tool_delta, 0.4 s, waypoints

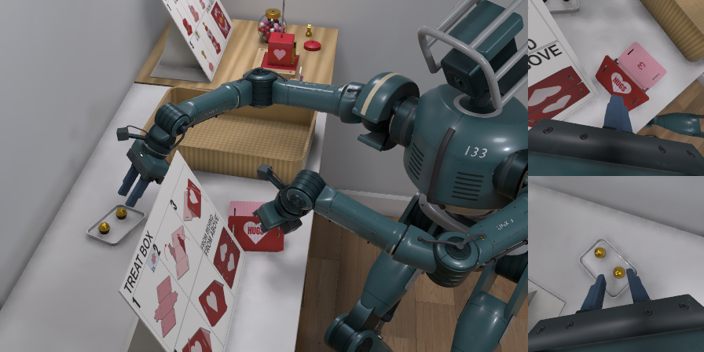R -268 1071 1440, -48 83 -27, -48 0 87, 37. L 50 1046 1314, -32 82 47, 82 -1 57, 0. Base. Camera 1134, 2 57 82, 100 -4 0

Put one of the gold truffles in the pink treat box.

R493502541500500500500 L500500500 B500500500
